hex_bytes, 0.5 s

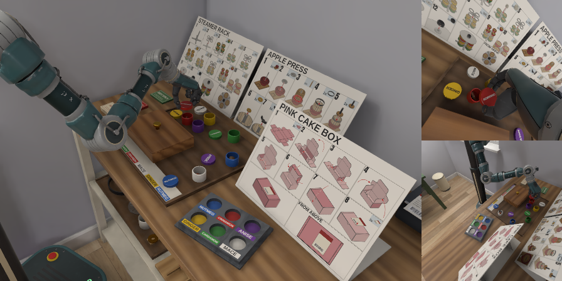R -82 707 1167, 1 100 -1, 87 0 49, 42, tips 15 15 124, 24 72 125, 6 72 125, -10 42 56, -22 42 51. Base. Camera 812, 1 60 80, 100 -1 0

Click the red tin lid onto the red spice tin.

88B84282E806804763B6F800800800800800800800800800800800800800800800800800800
